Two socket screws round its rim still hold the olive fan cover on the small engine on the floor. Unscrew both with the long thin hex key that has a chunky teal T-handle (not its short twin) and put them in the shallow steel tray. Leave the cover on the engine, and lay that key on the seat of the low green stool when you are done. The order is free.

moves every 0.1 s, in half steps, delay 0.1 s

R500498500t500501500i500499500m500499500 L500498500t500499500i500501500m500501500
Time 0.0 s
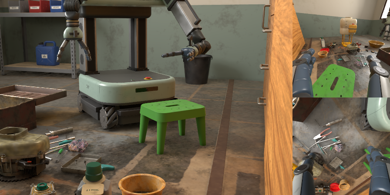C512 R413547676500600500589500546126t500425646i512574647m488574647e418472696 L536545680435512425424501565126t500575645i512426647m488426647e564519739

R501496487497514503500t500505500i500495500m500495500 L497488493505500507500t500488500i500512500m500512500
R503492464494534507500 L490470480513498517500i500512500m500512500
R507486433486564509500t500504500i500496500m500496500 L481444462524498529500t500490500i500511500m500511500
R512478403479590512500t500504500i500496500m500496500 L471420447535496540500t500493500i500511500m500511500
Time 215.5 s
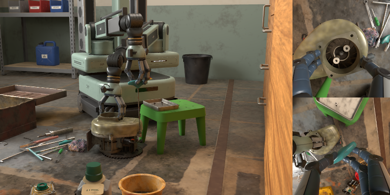C512 R489565620503600496583495445021t500483646i512533649m488509647e478506646 L459608640492598483416502554088t500553645i512446647m488449645e471543673

R502502499501468502500
R502502499501468502500t500530484m500493497 L497522499498526501500
R504502500501466502500
R504502500501466502500
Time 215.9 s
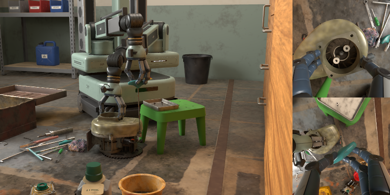C512 R489565620503600497585495448021t500482646i512533649m488509647e478506645 L459608640492598483416502554088t500553645i512446647m488449645e471543673

L497522499500526500500
hold
Rm500494498
hold
hold
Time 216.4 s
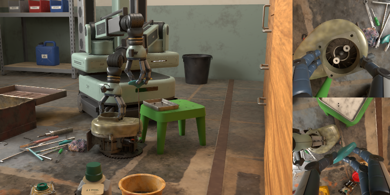C512 R489565620503600497587496450022t500482646i512534649m488509647e479506645 L459608640492598483416502554088t500553645i512446646m488449645e471543673

R500502500501470502500
R499502498501468502500 L497522499500528500500
R499502498501466502500
R499502498501464502500
R502502499501462502500 L497522497498530501500
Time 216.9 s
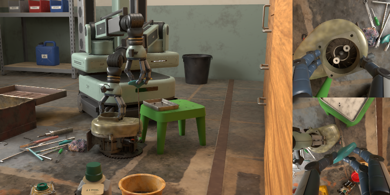C512 R489565620503600497588496454023t500482646i512535649m488509647e478506645 L459608640492598483416502554088t500553645i512446646m488449645e471543673

R502502499501464502500
R502502499501466502500
Rm500495498
hold
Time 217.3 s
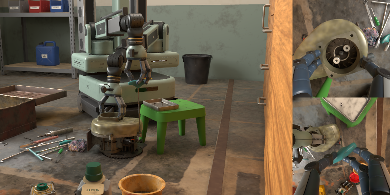C512 R489565620503600497590496457023t500482646i512535649m488509647e479506645 L459608640492598483416502554088t500553645i512446646m488449645e471543673

hold
R500502500499468503500
R500502500499466503500
R502502499501462502500
R502502499501462502500
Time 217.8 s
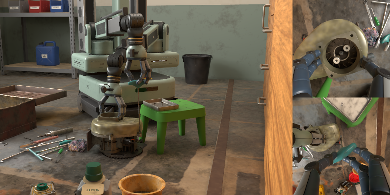C512 R489565620503600497591496458023t500482646i512536649m488509647e479506645 L459608640492598483416502554088t500553645i512446646m488449645e471543673

hold
hold
hold
hold
R502502499501468502500
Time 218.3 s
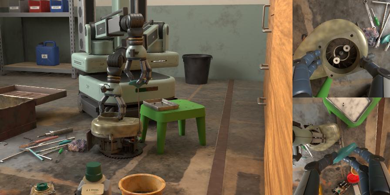C512 R489565620503600497592496462023t500482646i512536649m488509647e479506645 L459608640492598483416502554088t500553645i512446646m488449645e471543673

R502502499501464502500 L497522497500528500500
R502502499501460502500
R503502501500458500500
R504502500500458500500 L497522499498528501500
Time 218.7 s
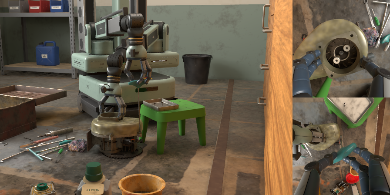C512 R489565620503600497594496466023t500482646i512536649m488509647e479506645 L459608640492598483416502554088t500553645i512446646m488449645e471543673

R504502500501460502500 L497522499498526501500
R504502499501464502500
hold
hold
